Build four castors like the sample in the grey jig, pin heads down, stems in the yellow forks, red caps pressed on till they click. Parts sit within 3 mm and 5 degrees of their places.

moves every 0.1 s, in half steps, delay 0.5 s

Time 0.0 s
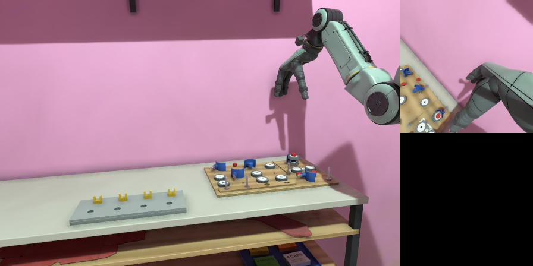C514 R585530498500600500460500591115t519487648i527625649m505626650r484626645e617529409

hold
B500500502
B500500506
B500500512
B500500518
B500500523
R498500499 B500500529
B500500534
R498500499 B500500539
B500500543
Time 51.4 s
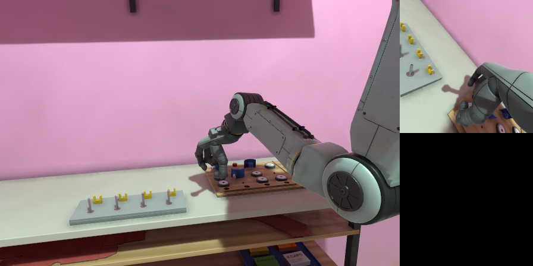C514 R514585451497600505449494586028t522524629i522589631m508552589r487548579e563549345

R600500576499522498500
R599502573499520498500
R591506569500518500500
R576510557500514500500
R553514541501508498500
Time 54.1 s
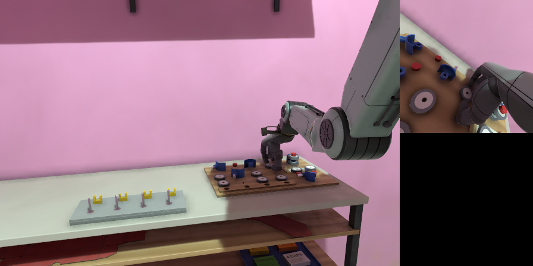C514 R567598490500600502484498599028t522524629i522589630m508552589r487548579e573538374

Rt501502500i500498500
Rt500505500i500495500
hold
Rt500504500i500495500
Rt500503500i500495500
hold
Rt500499500i500499500
Rt500500499m500500497r500500498
Rt500501499i500498499m500500496r500500497
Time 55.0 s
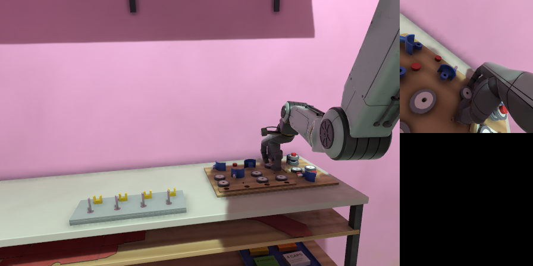C514 R567599490500600502484498599022t522527628i522585630m508552589r487548579e573538374

R501502498i500498500r500500496
R501498498m500500497
R499488498m500500497r500501497
R497474497t501501500
R487448495i501497499
R473428487
R442428470500494500500
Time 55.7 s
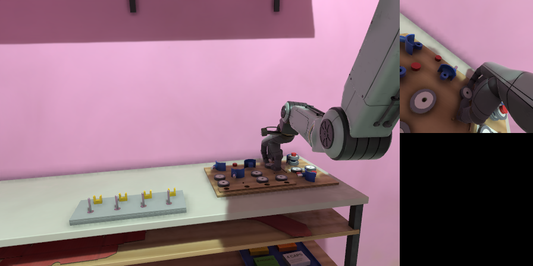C514 R567598490500600502484498599020t522529628i523584630m508552585r487548575e574538374

R412442456500488500500
R396468446498484499500
R389486444498480499500
R387498441498478501500
R387500441499478502500
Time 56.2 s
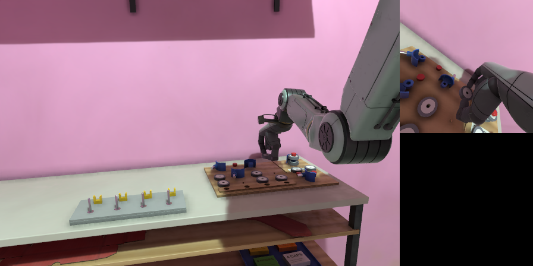C514 R560584486500600502483498598020t523529628i523583630m508552583r487549573e571539371

R387500441499476502500
R387500441498474501500
R387500441498474501500
R389500442499474502500
R389500442499472502500
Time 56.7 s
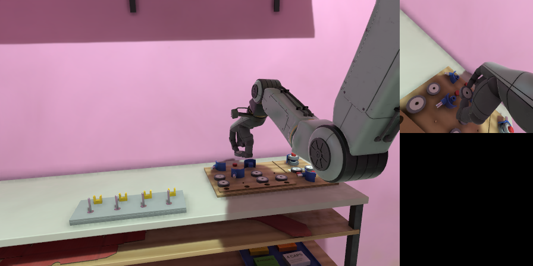C514 R530580471500600502465498594020t523529628i523583630m508552583r487549573e563544361

R389500442499472502500
R387500441499474502500
R387500443500474500500
R389500444500474500500
R389498442499474502500
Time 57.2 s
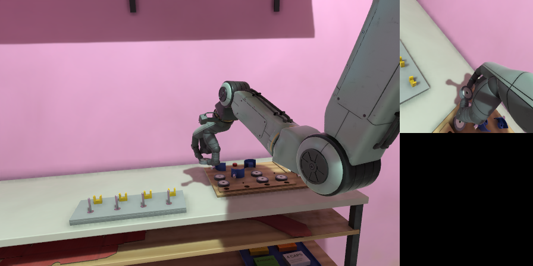C514 R502580456500600502446498584020t523529628i523583630m508552583r487549573e557545356

R391500442499476502500
R389498444499476502500
R389498442499478502500
R391500442499480502500
R396504446499482502500
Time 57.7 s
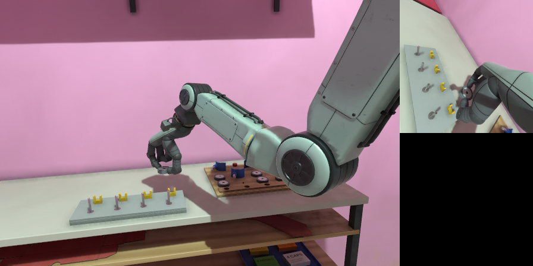C514 R471580440500600502426499568020t523529628i523583630m508552583r487549573e548544355

R405508452499486502500
R429514465499490502500
R454516478
R478516488
R493512496499500502500
